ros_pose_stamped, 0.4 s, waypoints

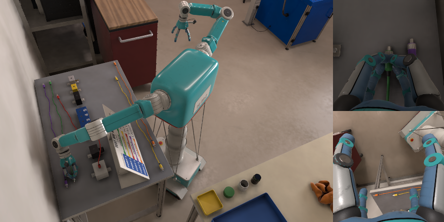R 283 -392 318, 0 0 -100, 0 100 0, 126, tips 0 -73 123, 72 0 123, 0 72 123, -72 0 123. L 246 750 24, -57 34 -75, -9 88 47, 9, tips 0 6 122, 6 0 122, 0 -16 122, -17 0 122. Base. Camera -469 993 1419, 31 -54 -78, -82 -57 6
right_pose: {position: {x: 0.2831, y: -0.3918, z: 0.3181}, orientation: {x: 0.000, y: -1.000, z: 0.000, w: 0.001}}
right_gripper: {position: 0.1261}
right_thumb: {thumb_x: 0.0000, thumb_y: -0.0726, thumb_z: 0.1232}
right_index: {index_x: 0.0724, index_y: 0.0000, index_z: 0.1233}
right_middle: {middle_x: 0.0000, middle_y: 0.0724, middle_z: 0.1233}
right_ring: {ring_x: -0.0724, ring_y: 0.0000, ring_z: 0.1233}
left_pose: {position: {x: 0.2464, y: 0.7499, z: 0.0244}, orientation: {x: 0.114, y: -0.928, z: -0.216, w: 0.281}}
left_gripper: {position: 0.0088}
left_thumb: {thumb_x: 0.0000, thumb_y: 0.0062, thumb_z: 0.1217}
left_index: {index_x: 0.0055, index_y: 0.0000, index_z: 0.1221}
left_middle: {middle_x: 0.0000, middle_y: -0.0160, middle_z: 0.1219}
left_ring: {ring_x: -0.0168, ring_y: 0.0000, ring_z: 0.1221}
base: {forward: 0.0000, left: 0.0000, turn_left: 0.000}

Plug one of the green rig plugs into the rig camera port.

right_pose: {position: {x: 0.2831, y: -0.3921, z: 0.3180}, orientation: {x: 0.000, y: -1.000, z: 0.000, w: 0.000}}
left_pose: {position: {x: 0.2472, y: 0.7494, z: 0.0474}, orientation: {x: 0.114, y: -0.928, z: -0.216, w: 0.281}}
left_gripper: {position: 0.0000}
left_thumb: {thumb_x: 0.0000, thumb_y: -0.0039, thumb_z: 0.1159}
left_index: {index_x: -0.0104, index_y: 0.0000, index_z: 0.1122}
left_middle: {middle_x: 0.0000, middle_y: -0.0020, middle_z: 0.1149}
left_ring: {ring_x: -0.0019, ring_y: 0.0000, ring_z: 0.1142}
base: {forward: 0.0003, left: 0.0000, turn_left: 0.000}
